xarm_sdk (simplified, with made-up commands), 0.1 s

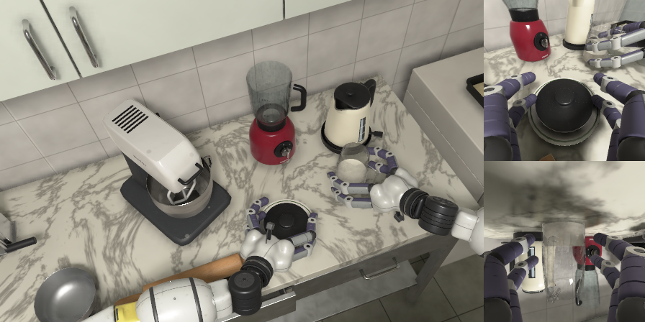R 928 -120 964, 79 45 -42, -50 87 0, 135, tips 29 -81 235, 29 80 235, -29 80 235, -29 -80 235. L 787 123 962, 81 -43 -41, -47 -88 0, 134, tips 29 80 234, 29 -79 234, -29 -82 234, -29 82 234. Camera 116 209 2230, 58 2 -81, -8 -99 -9
right.set_servo_cartesian([928.3, -120.0, 963.7, -179.8, 65.1, -150.1])
right.set_gripper_position(570)
right.move_thumb(29.5, -80.5, 234.8)
right.move_index(29.5, 80.2, 234.8)
right.move_middle(-29.5, 79.9, 234.8)
right.move_ring(-29.5, -79.8, 234.7)
left.set_servo_cartesian([786.7, 123.2, 961.7, 179.8, -66.1, -27.6])
left.set_gripper_position(563)
left.move_thumb(29.5, 79.8, 234.5)
left.move_index(29.5, -79.4, 234.4)
left.move_middle(-29.5, -81.8, 234.0)
left.move_ring(-29.5, 82.2, 234.0)

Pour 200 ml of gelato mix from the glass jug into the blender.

right.set_servo_cartesian([928.4, -119.9, 963.8, -179.8, 65.1, -150.2])
right.set_gripper_position(556)
right.move_thumb(29.5, -76.1, 234.8)
right.move_index(29.5, 78.0, 234.8)
right.move_middle(-29.5, 77.6, 234.8)
right.move_ring(-29.5, -77.1, 234.7)
left.set_servo_cartesian([786.5, 123.1, 960.3, 179.6, -66.0, -27.5])
left.set_gripper_position(579)
left.move_thumb(29.5, 82.9, 234.5)
left.move_index(29.5, -82.6, 234.4)
left.move_middle(-29.5, -31.3, 230.0)
left.move_ring(-29.5, 31.0, 229.9)
